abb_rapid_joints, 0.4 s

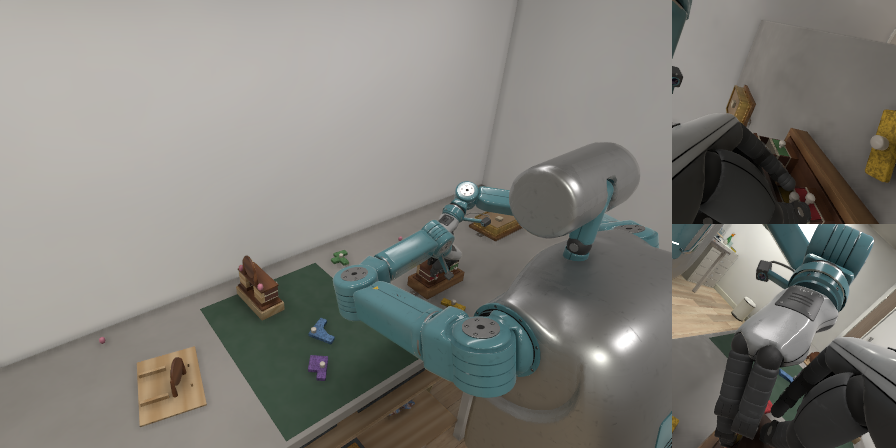R joints 79 45 -72 83 131 -69 -76, 506 -132 111, -6 37 -93, -16 91 38, 1, tips 15 35 125, 16 58 125, 6 44 74. L joints 86 6 -86 94 57 -55 -6, 483 -137 83, 38 -1 -92, 1 100 0, 7, tips 16 -31 124, 15 -62 125, 7 -44 74. Torso joints 236. Base. Camera -161 697 844, 69 -51 -51, -59 -81 1
T_ROB_R: MoveAbsJ [79.3,45.2,-71.8,82.9,131.2,-68.7,-76.0], vmax, fine, tool0;
T_ROB_R: g_MoveTo 0.9;
T_ROB_R: Set_thumb [14.7,35.0,125.0];
T_ROB_R: Set_index [15.8,58.1,125.0];
T_ROB_R: Set_middle [6.1,43.7,74.1];
T_ROB_L: MoveAbsJ [86.5,6.3,-86.1,94.0,56.8,-54.6,-5.8], vmax, fine, tool0;
T_ROB_L: g_MoveTo 6.8;
T_ROB_L: Set_thumb [15.9,-31.0,124.2];
T_ROB_L: Set_index [15.4,-61.5,125.0];
T_ROB_L: Set_middle [6.6,-44.0,74.4];
Set_torso [235.7];
Set_base [0.0,0.0,0.0];

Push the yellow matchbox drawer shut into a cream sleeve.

T_ROB_R: MoveAbsJ [78.9,45.0,-71.9,82.3,131.2,-68.8,-76.5], vmax, fine, tool0;
T_ROB_R: g_MoveTo 8.1;
T_ROB_R: Set_thumb [14.2,27.6,126.2];
T_ROB_R: Set_index [15.9,59.0,125.9];
T_ROB_R: Set_middle [6.1,43.3,74.9];
T_ROB_L: MoveAbsJ [86.6,6.2,-86.0,92.7,57.3,-54.1,-7.0], vmax, fine, tool0;
T_ROB_L: g_MoveTo 0.0;
T_ROB_L: Set_thumb [16.4,-46.8,119.3];
T_ROB_L: Set_index [17.4,-46.8,120.0];
T_ROB_L: Set_middle [6.6,-44.1,71.4];
Set_base [0.0,-0.1,0.0];
